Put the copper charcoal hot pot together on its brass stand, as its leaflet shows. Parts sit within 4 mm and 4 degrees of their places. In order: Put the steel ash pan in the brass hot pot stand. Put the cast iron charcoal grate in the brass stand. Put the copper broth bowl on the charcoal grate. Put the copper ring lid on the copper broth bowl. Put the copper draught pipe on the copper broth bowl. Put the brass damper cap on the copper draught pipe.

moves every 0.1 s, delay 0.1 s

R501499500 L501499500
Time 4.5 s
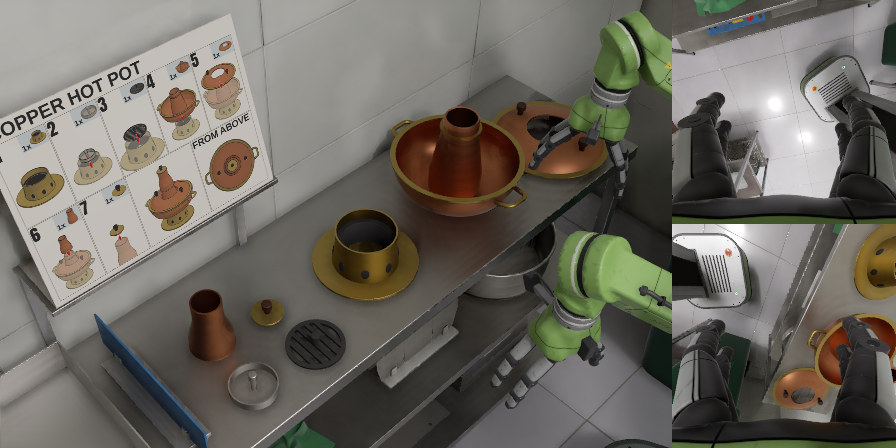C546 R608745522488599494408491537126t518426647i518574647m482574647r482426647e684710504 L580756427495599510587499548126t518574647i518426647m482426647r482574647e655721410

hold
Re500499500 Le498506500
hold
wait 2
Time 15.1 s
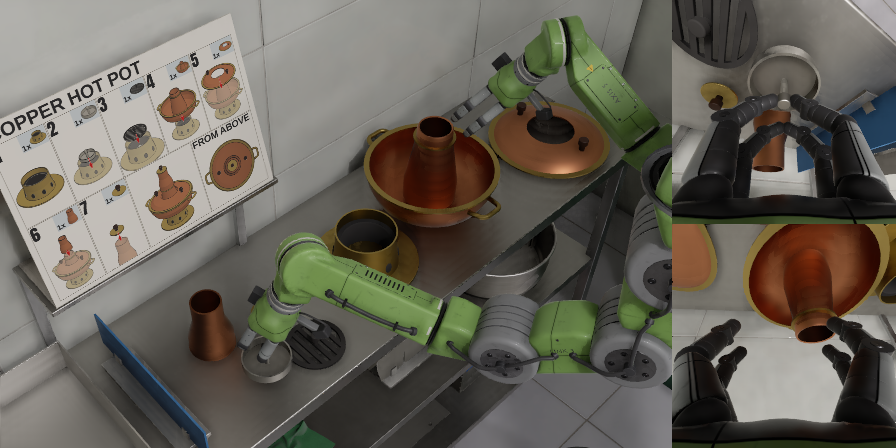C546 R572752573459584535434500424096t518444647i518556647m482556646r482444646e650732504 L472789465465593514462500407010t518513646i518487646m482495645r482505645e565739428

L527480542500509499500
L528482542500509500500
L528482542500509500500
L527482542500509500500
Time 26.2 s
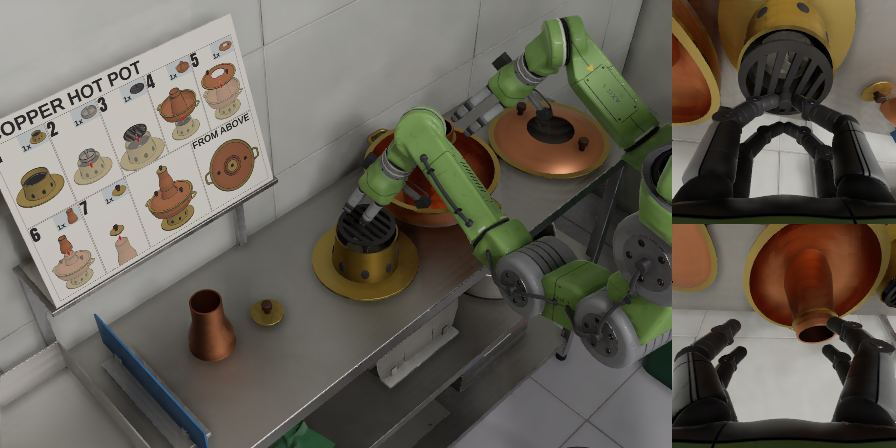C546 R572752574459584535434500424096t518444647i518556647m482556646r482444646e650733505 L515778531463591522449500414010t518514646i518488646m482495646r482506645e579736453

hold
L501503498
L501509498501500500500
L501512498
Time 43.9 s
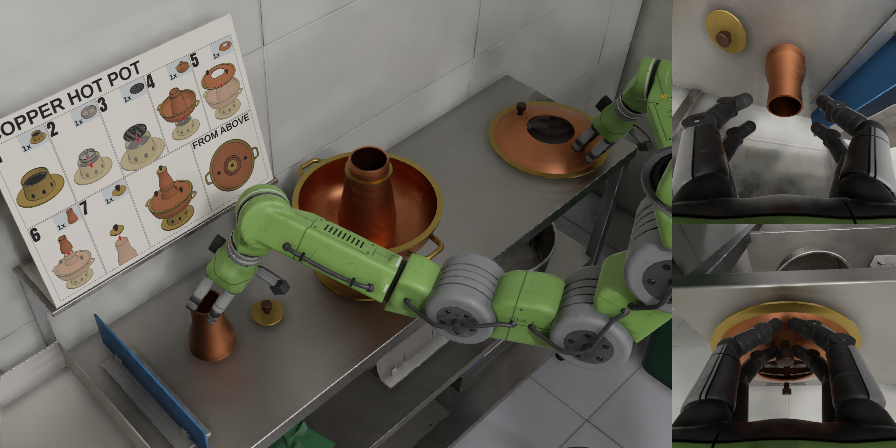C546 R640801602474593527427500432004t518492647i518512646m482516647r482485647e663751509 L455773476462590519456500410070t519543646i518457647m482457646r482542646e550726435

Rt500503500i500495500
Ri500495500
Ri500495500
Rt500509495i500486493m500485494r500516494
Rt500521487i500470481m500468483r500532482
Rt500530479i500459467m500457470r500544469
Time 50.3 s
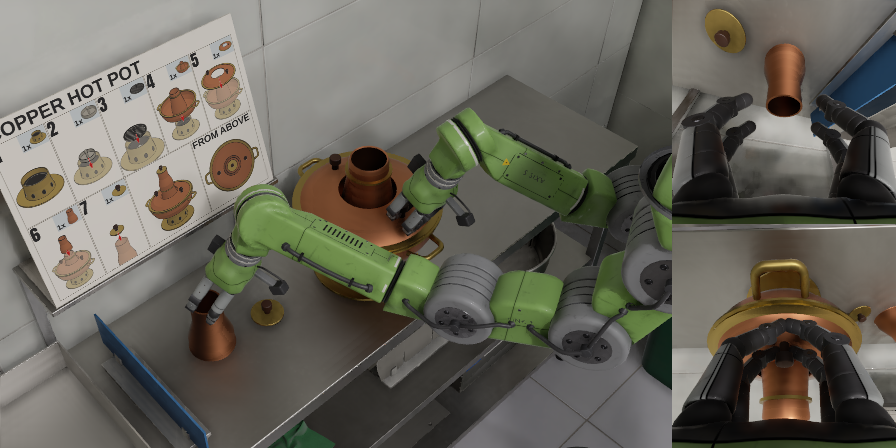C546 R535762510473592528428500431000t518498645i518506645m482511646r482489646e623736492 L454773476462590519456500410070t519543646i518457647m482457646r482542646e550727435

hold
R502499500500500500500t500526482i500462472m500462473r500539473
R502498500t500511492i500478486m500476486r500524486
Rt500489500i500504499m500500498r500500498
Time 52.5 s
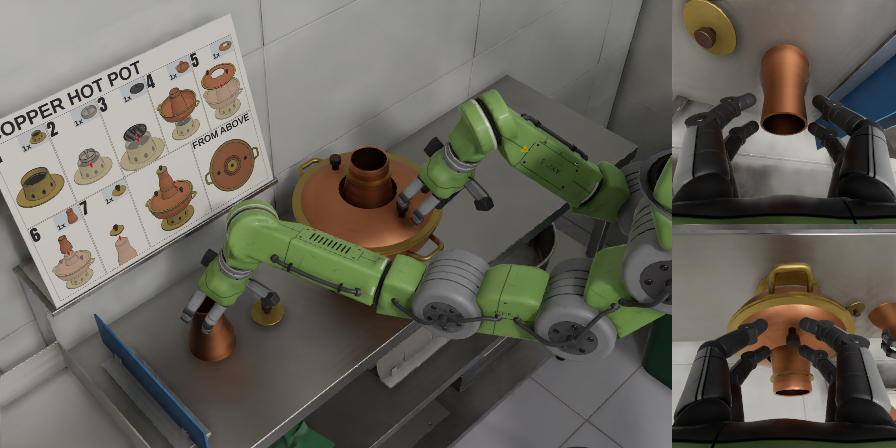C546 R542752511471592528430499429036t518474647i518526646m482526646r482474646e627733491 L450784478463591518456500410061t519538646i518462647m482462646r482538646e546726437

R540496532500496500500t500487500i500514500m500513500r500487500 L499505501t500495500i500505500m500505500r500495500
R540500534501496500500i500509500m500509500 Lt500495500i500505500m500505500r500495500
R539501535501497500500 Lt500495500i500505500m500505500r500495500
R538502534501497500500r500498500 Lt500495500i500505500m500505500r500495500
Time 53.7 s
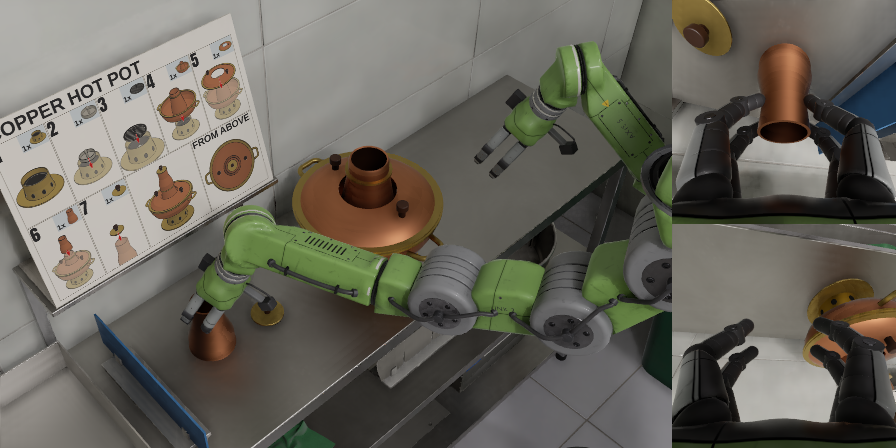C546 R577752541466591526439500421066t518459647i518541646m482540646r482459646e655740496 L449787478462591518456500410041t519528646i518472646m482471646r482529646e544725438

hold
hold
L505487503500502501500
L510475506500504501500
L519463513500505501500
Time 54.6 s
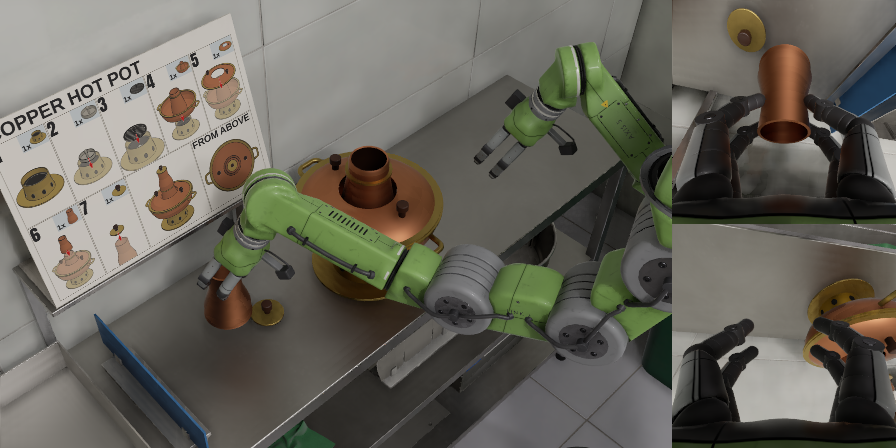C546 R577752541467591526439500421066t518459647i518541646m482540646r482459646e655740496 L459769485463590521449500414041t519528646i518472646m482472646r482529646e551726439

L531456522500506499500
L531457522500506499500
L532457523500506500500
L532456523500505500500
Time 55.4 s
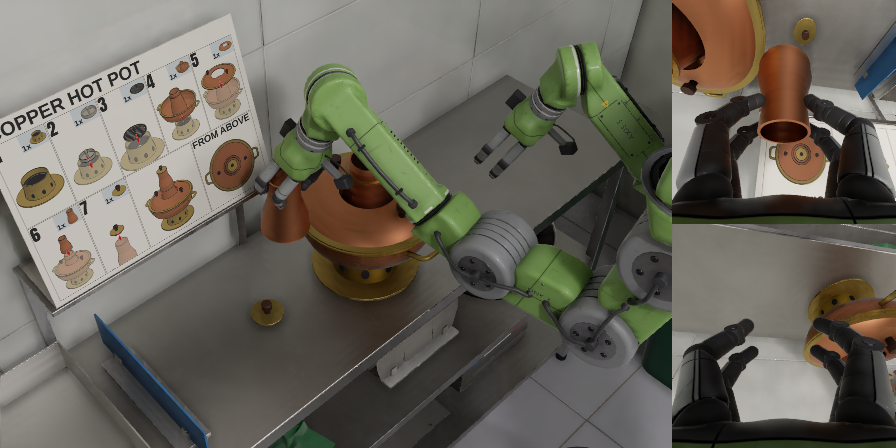C546 R577752541467591526439500421066t518459647i518541646m482540646r482459646e654740496 L485735504467591527436499423041t519528646i518472646m482472646r482529646e559715447

L536461524500506500500
L539466526500506500500
L541472527500506499500
L543482529500506499500
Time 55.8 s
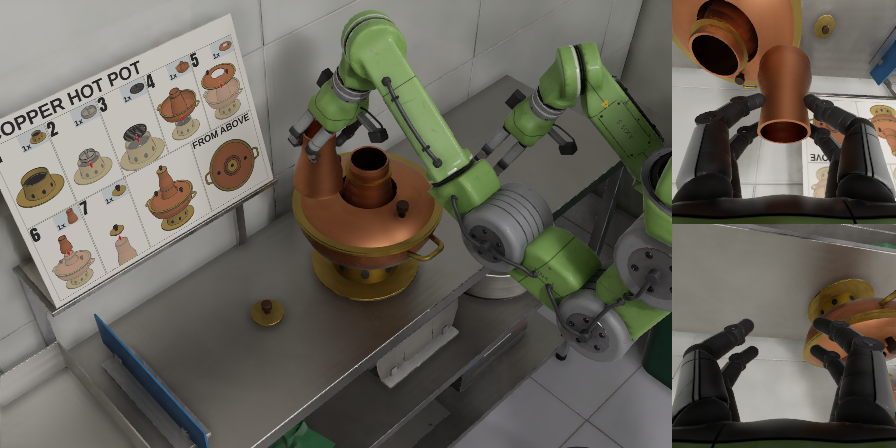C546 R577752541467591526439500421066t518459647i518541646m482540646r482459646e654740496 L499719514469590529430499429041t519528646i518472646m482472646r482529646e564707452

Re499501501 L542491530500505500500e518491511
L534502524500505500500e516499508
R501499499 L524507516501505500500e510505505
L512507507e504506503
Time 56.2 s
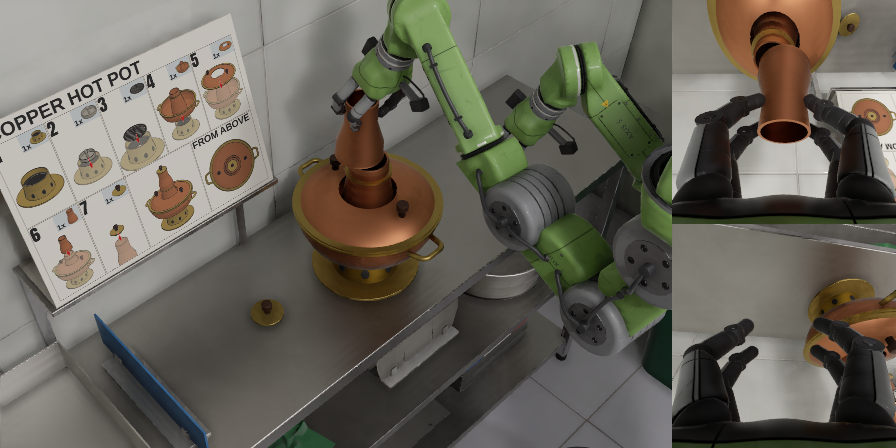C546 R577752542466590526439500421066t518459647i518541646m482540646r482459646e654740496 L516716527472591531424499435041t519528646i518472646m482472646r482529646e571704457

Re501497500 Le500500501
L501499498500501500500
L501498498
hold
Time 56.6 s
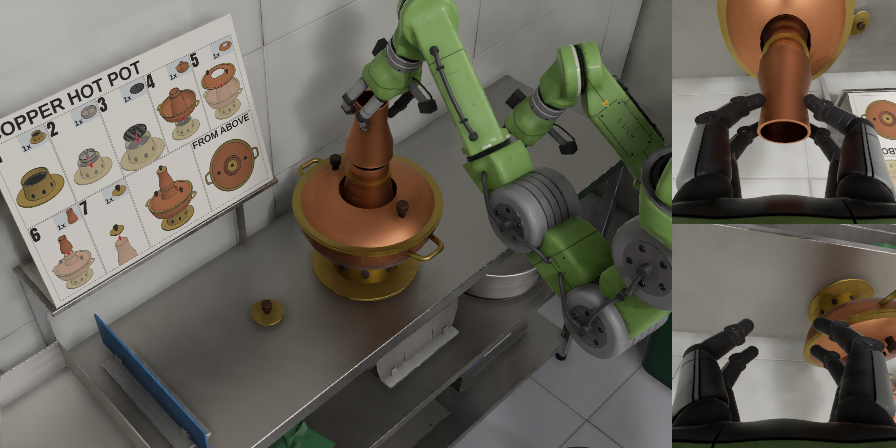C546 R577752541466591526439500421066t518459647i518541646m482540646r482459646e655739496 L519718529473591532423499437041t519528646i518472646m482472646r482529646e572706457

L501499499
L500504498500500499500
L499508498499500498500
L499511498
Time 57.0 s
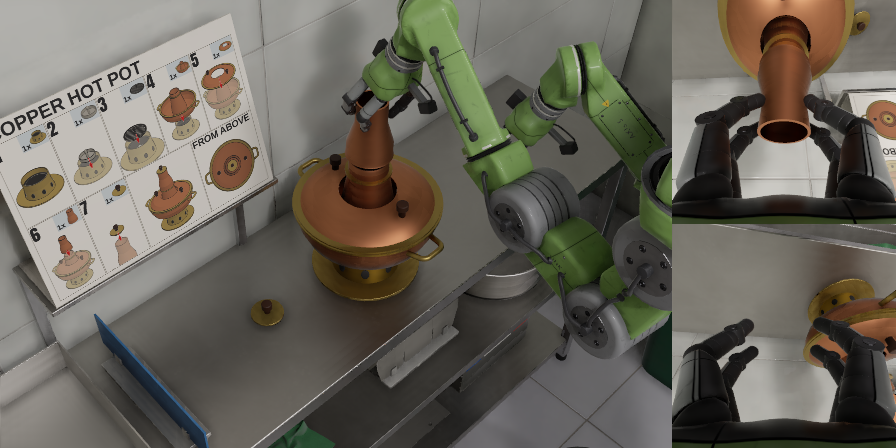C546 R578752542466591526439500421066t518459647i518541646m482540646r482459646e655740496 L519718529473591532422500437041t519528646i518472646m482472646r482529646e572706457

L500511498
L501511498
L501509499
L501507499
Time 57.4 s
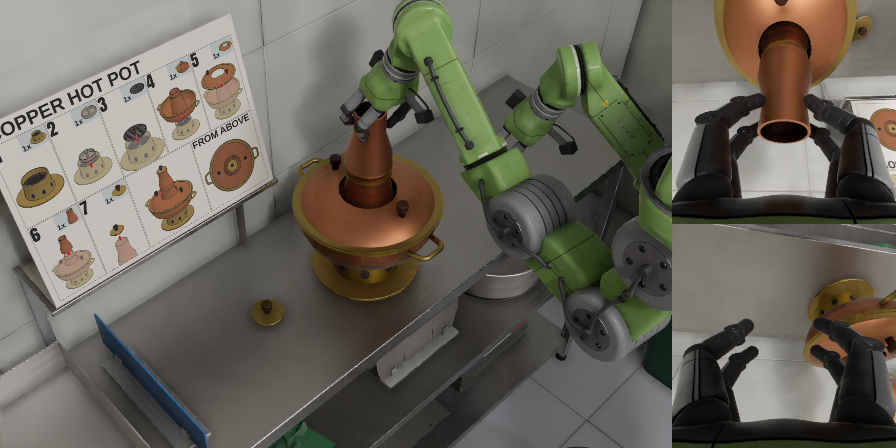C546 R577752542466591526439500421066t518459647i518541646m482540646r482459646e655740496 L518724528475591531422500437041t519528646i518472646m482472646r482529646e572709456

L501505499
hold
L501500499
hold
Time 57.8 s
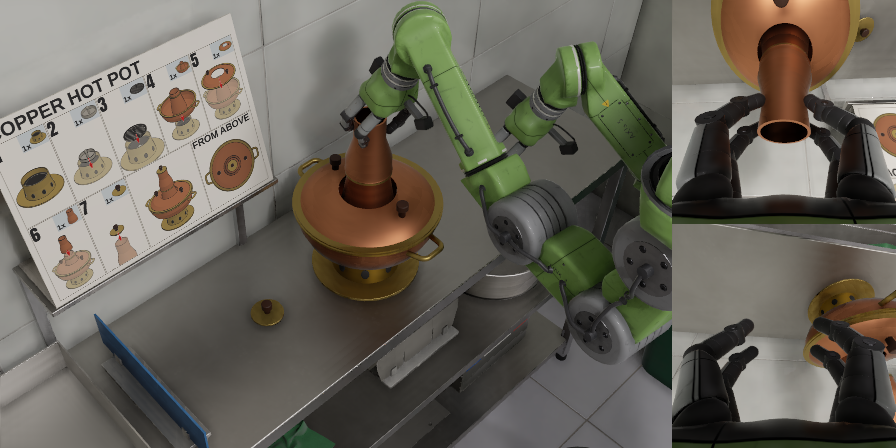C546 R577752541466591526439500421066t518459647i518541646m482540646r482459646e655740496 L518726528475591532422500437043t519529646i518471647m482471646r482530646e573710456

hold
Lt500495499i500508498m500508498r500492498
Lt501500500i500500501m500501500r500499500
Lt500501500i500499500m500499500r500501500
L501499498t500501500i500499500m500499500r500501500
Lt499502500i500498500m500498500r500502500
L501499499t500503500i500498500m500498500r500502500
Lt500509500i500490500m500491500r500509500
Lt500509500i500490500m500490500r500509500
Lm500492500
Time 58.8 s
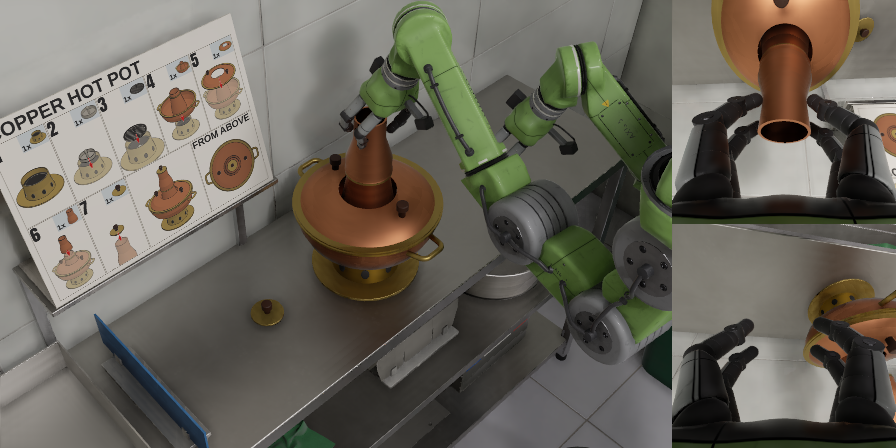C546 R577752541466591526439500421066t518459647i518541646m482540646r482459646e655740496 L518726528475591532422500437052t519534646i518467647m482467647r482534646e573710456

hold
L501497498m500499500
L504487495
L507475490
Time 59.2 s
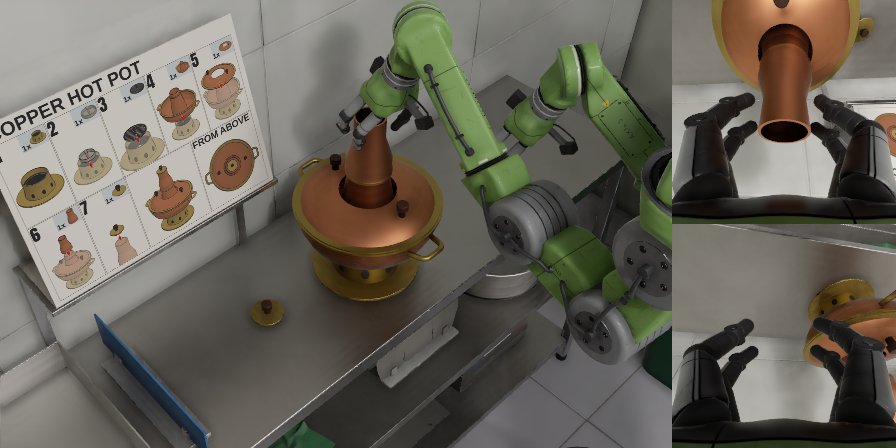C546 R577752541466591526439500421066t518459647i518541646m482540646r482459646e655740496 L518726528475591532422500437066t519540646i518459647m482459647r482541646e573710456

L506469483500498500500
L500472476500496500500t499497500i500503500m500503500r500497500
L486484467500495500500t499492500i500508500m500508500r500492500
L473499461500495500500t500488500i500512500m500512500r500488500
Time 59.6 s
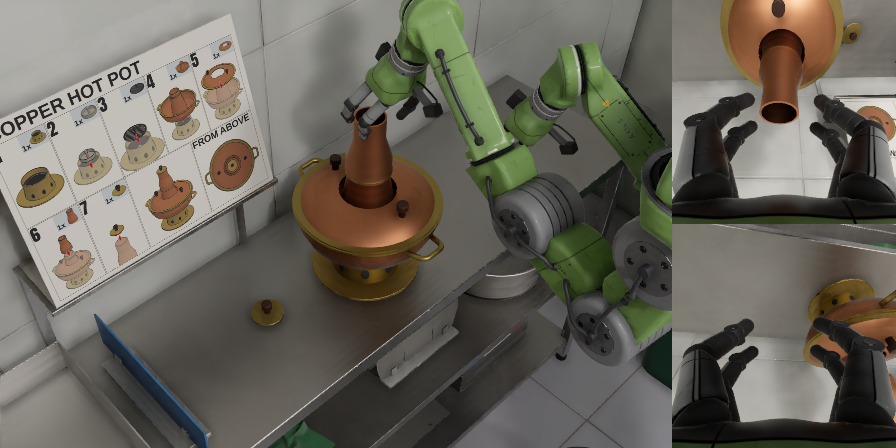C546 R578752542466591526439500421066t518459647i518541646m482540646r482459646e655740496 L520715522473591531424500435065t519540646i518460647m482460647r482541646e573705454

L466516462500495500500t500488500i500512500m500512500r500488500
L465528468499494500500t500489500i500513500m500512500r500488500
L468537475499494500500t500498500i500504499m500504499r500496499
L471541480500495501500t500494499i500510498m500510498r500491498
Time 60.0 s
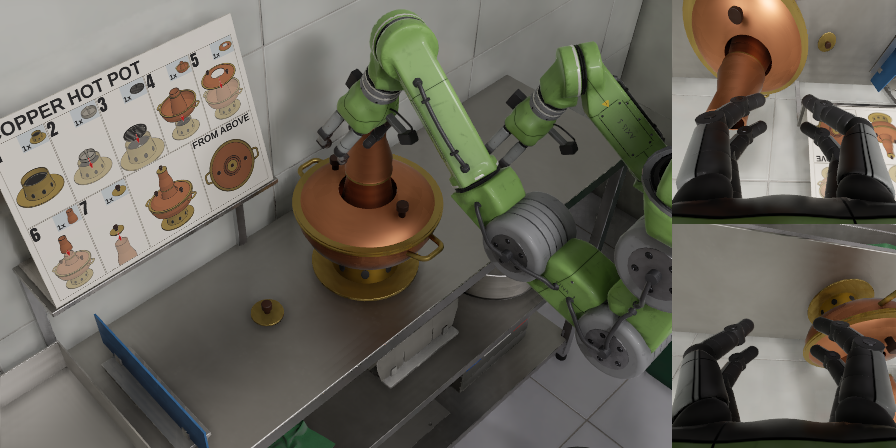C546 R577752541466591526439500421066t518459647i518541646m482540646r482459646e655740496 L507720507471591529429500429037t518526646i518473647m482473647r482527646e569709446

L474545483500495501500t500497500i500503500m500503500r500497500
L475546484500495501500i500505499m500504499r500496499
L475547485500495501500t500500501i500499501m500499501r500501501
L475547486500496501500t500498500i500503499m500503500r500498500
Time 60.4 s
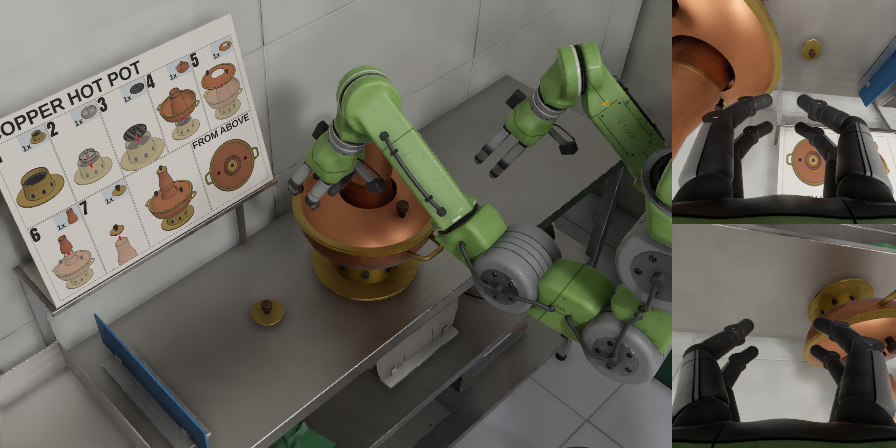C546 R577752541466591526439500421066t518459647i518541646m482540646r482459646e655740496 L495739500469591527435500424026t518521646i518479646m482479646r482521646e567721442

L475548486501496501500t500494498i500509497m500509498r500492498
L475548487501495501500t500501500i500499500m500499500r500500501
L477549488500495501500
L479549490500495501500i500494502m500495502
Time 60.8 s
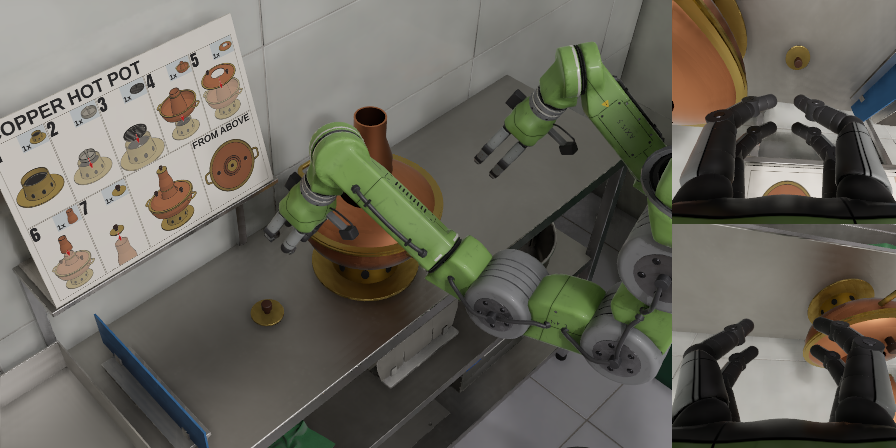C546 R577752541466591526439500421066t518459647i518541646m482540646r482459646e655740496 L483759494467591525440500420018t518518645i518485644m482484645r482517645e564730439

L482551495501495501500
L486550500501495501500
L490544504500495501500
L494532506500496501500
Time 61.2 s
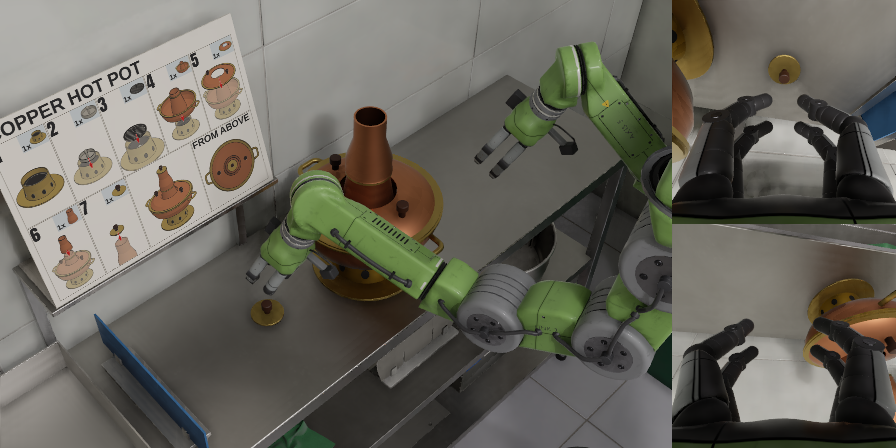C546 R577752541466590526439500421066t518459647i518541646m482540646r482459646e655740496 L475781491466591523445500416027t518522646i518479646m482479647r482521647e562736438

L498517504
L500505502
hold
hold
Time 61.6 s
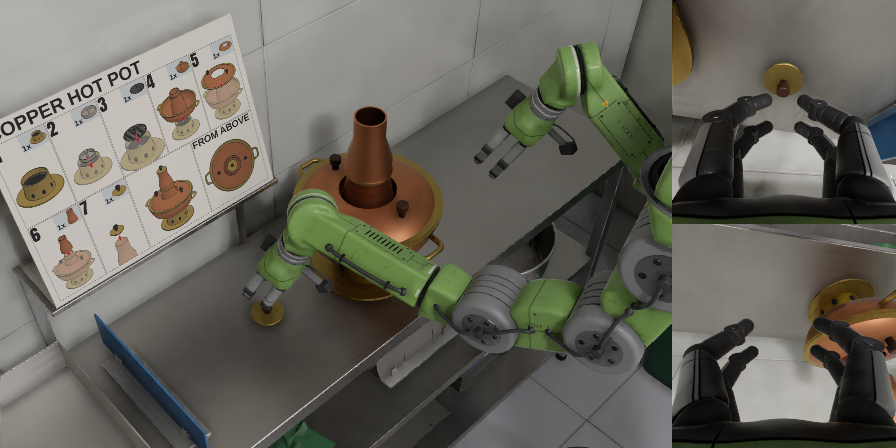C546 R577752541466591526439500421066t518459647i518541646m482540646r482459646e655740496 L473790493465591521448500414027t518522646i518479646m482479647r482521647e561737439

L498507503501499501500
L494515505
L493518506
L493516505500500501500t500498500i500502500m500503500r500497500
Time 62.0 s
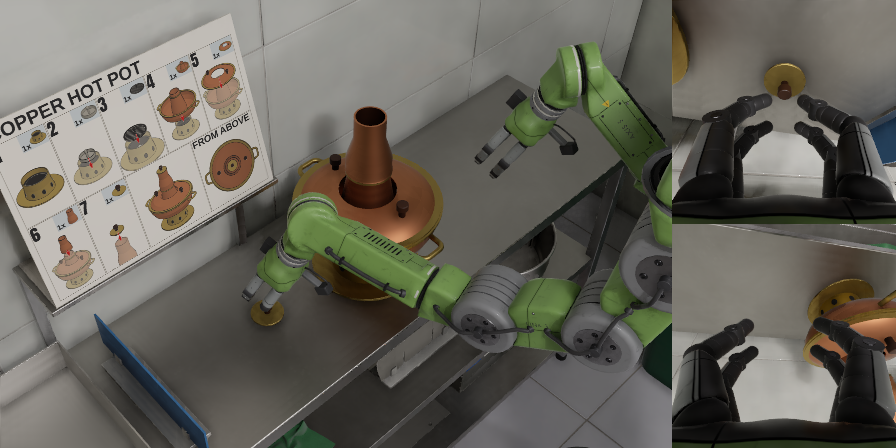C546 R577752541466590526439500421066t518459647i518541646m482540646r482459646e655740496 L472793494464591522449500414027t518522646i518479646m482479647r482521647e560738440

L495513503t500496500i500504500m500506500r500495500
L497509501t500496500i500504500r500495500
L500504500t500496500i500504500m500506500r500495500
Lt500496500i500504500m500506500r500495500
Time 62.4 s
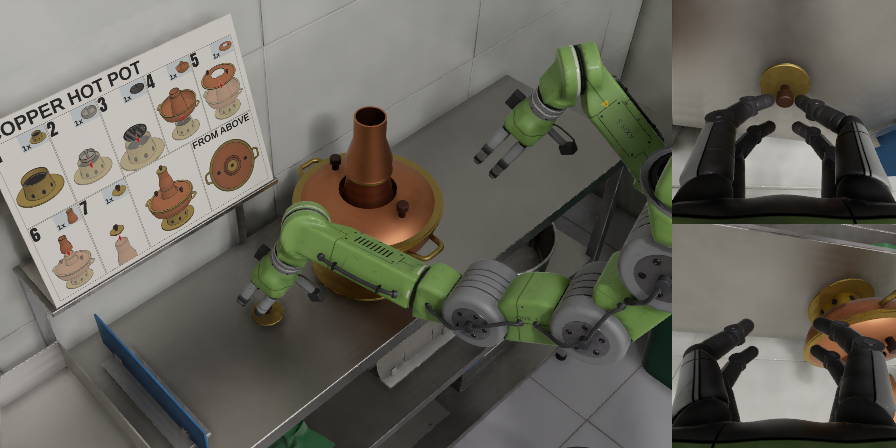C546 R577752541466591526439500421066t518459647i518541646m482540646r482459646e655740496 L469799496463591521449500414021t518518646i518482646m482483647r482517647e558737442

L501499500t500495500i500504500m500506500r500495500
Lt500501500i500499500m500506500r500494500
Li500500499m500506500r500494500
Lm500506500r500494500
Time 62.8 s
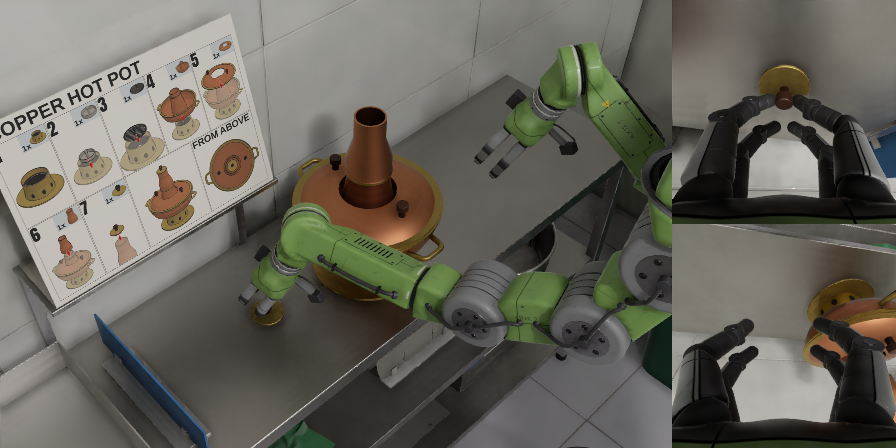C546 R577752541466590526439500421066t518459647i518541646m482540646r482459646e655740496 L469800496463590522449500414018t518516647i518483647m482490647r482512647e558737442

Lt500499500i500501500m500502500
Lt500494498i500507498m500506497r500494497
Lt500489496i500514495m500513493r500488493
Lt500487495i500518493m500517491r500484491
hold
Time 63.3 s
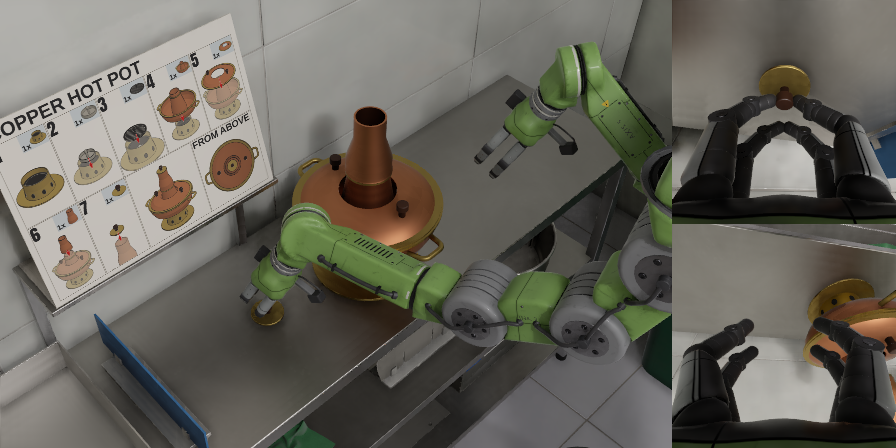C546 R577752541466591526439500421066t518459647i518541646m482540646r482459646e655740496 L469800496463590522449500414015t518515646i518485646m482495646r482506646e558737442

Lt500489496m500515492
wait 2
L502485500500502500500
L502470500500503500500
L504455502500504500500
L508448503500504500500
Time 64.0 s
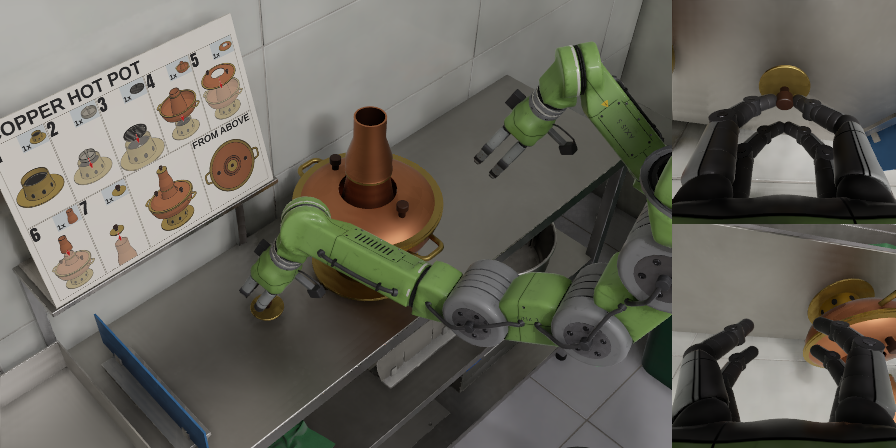C546 R577752541467591526439500421066t518459647i518541646m482540646r482459646e655740496 L469794496464590523447500415015t518515646i518485646m482495646r482506646e558736441

L511443507500505500500
L514443509500505500500
L516443511500504500500
L519445513500504499500
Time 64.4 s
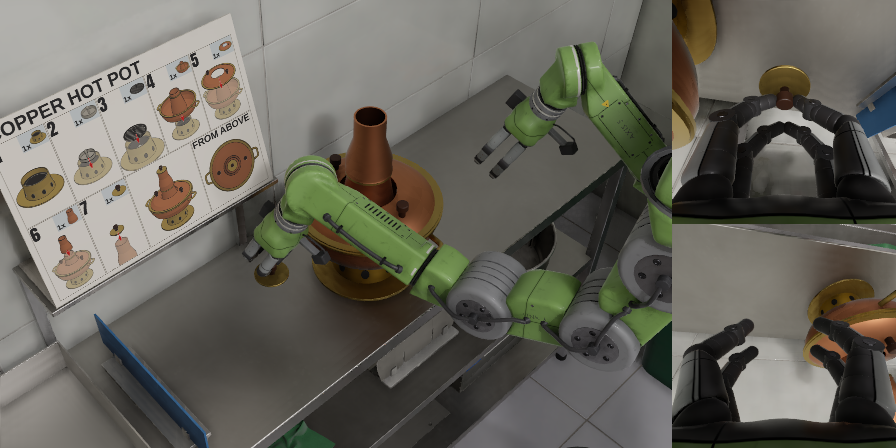C546 R577752541466591526439500421066t518459647i518541646m482540646r482459646e655740496 L473772499465590525442500419015t518515646i518485646m482495646r482506646e559732442

L520446515500505499500
L521447515499505500500
L522447516499505500500
L523447516500504499500
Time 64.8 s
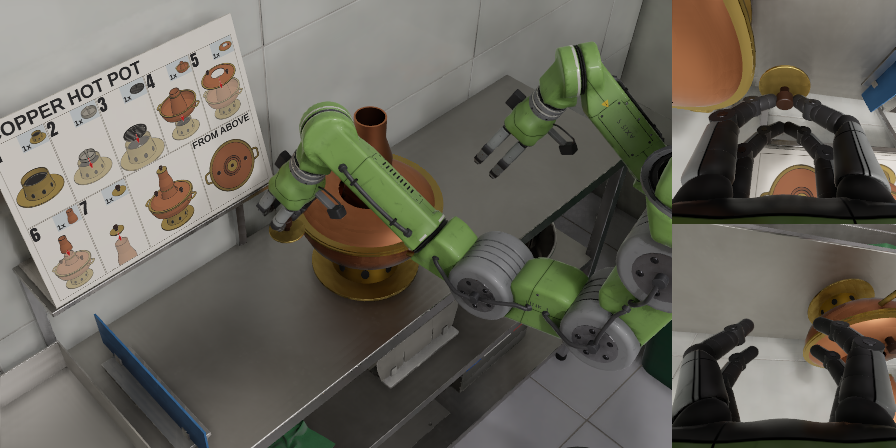C546 R577752541467591526439500421066t518459647i518541646m482540646r482459646e655740496 L481750505466590527437500423015t518515646i518485646m482495646r482506646e560725446

L523447516500504499500
L523447516500504500500
L523448516500505500500
L525449518500505500500
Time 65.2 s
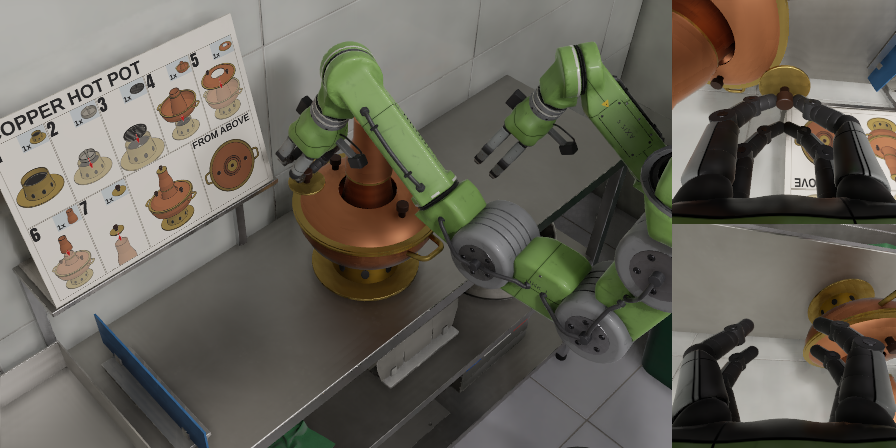C546 R577752541466591526439500421066t518459647i518541646m482540646r482459646e655740496 L490729511468590529432500426015t518515646i518485646m482495646r482506646e560714451

L528452520500505499500
L531457523499505499500
Re499501501 L536469527500505500500e514472514
L540483529500505500500
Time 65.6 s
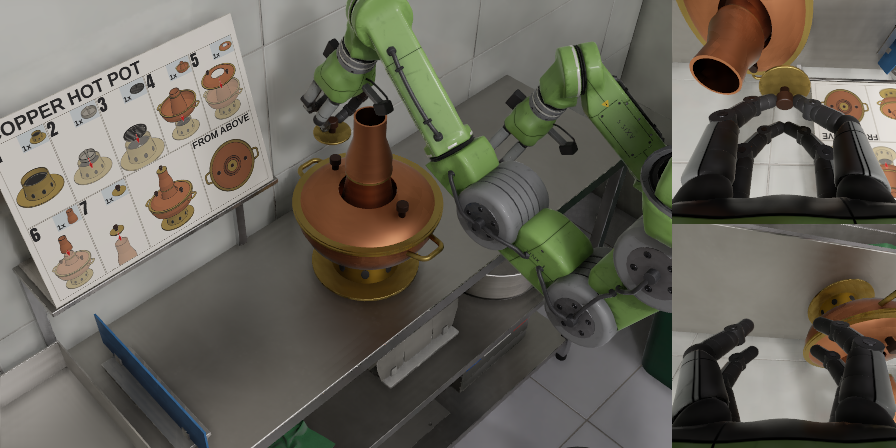C546 R577752541466591526439500421066t518459647i518541646m482540646r482459646e655740496 L501709520471590531427500432015t518515646i518485646m482495646r482506646e562701457

L534497525500505500500
L524506517500504500500
L512507508
hold
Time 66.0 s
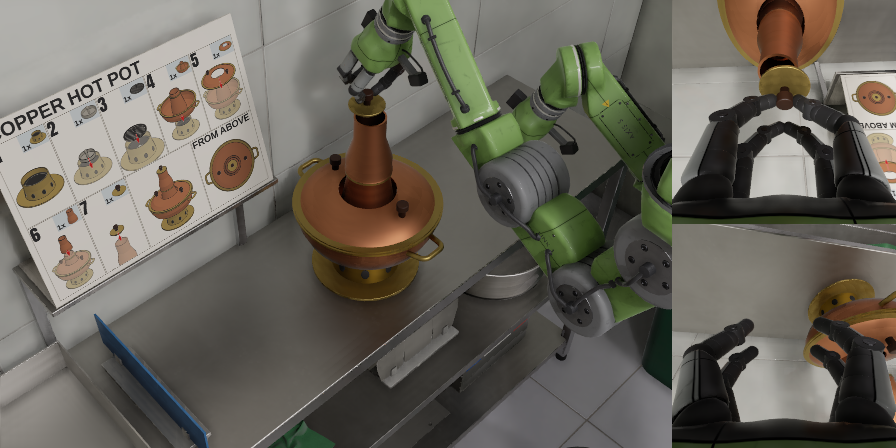C546 R578752542466591526439500421066t518459647i518541646m482540646r482459646e655740496 L515706531472590533423499437015t518515646i518485646m482495646r482506646e568698461

L500499499501501499500
hold
L501499498500500500500
hold
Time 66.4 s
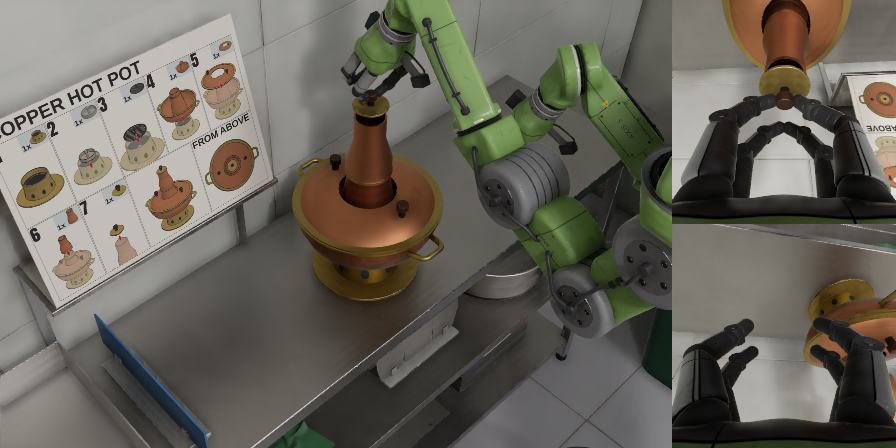C546 R577752541466591526439500421066t518459647i518541646m482540646r482459646e655740496 L516707532474590534422501438015t518515646i518485646m482495646r482506646e569698461

hold
L501503500
L500508500499500501500
L500510500
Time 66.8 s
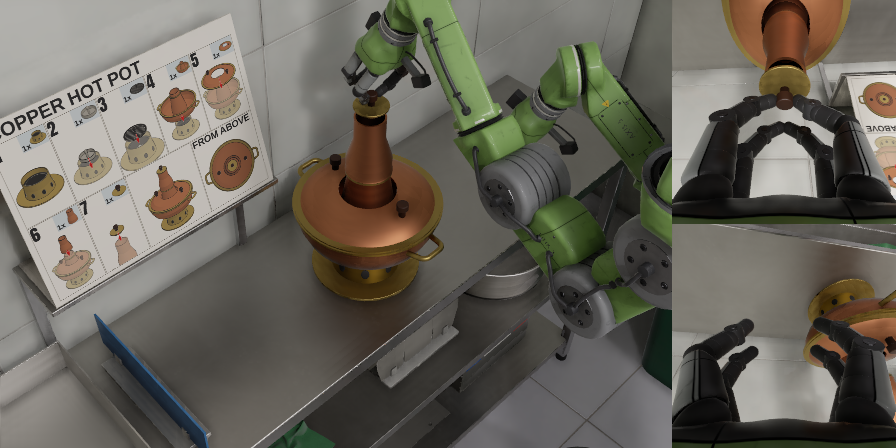C546 R578752541466591526439500421066t518459647i518541646m482540646r482459646e655740496 L516708532473590533422500437015t518515646i518485646m482495646r482506646e569699461

L500509499
L501507499
L501505499
hold
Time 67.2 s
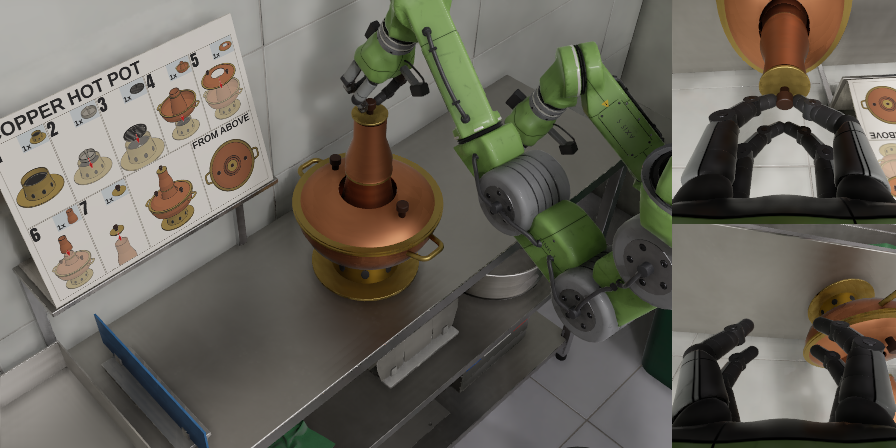C546 R577752542466591526439500421066t518459647i518541646m482540646r482459646e655740496 L515712532472590533422499437015t518515646i518485646m482495646r482506646e569702461

hold
L501500498
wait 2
Lt500491497i500512496m500511495r500489495
Lt500497499i500504499m500504498r500496498
Lt500501500i500499500m500499500r500501500
Lt500501500i500499500m500499500r500501500
Lt500502500i500498500m500498500r500502500
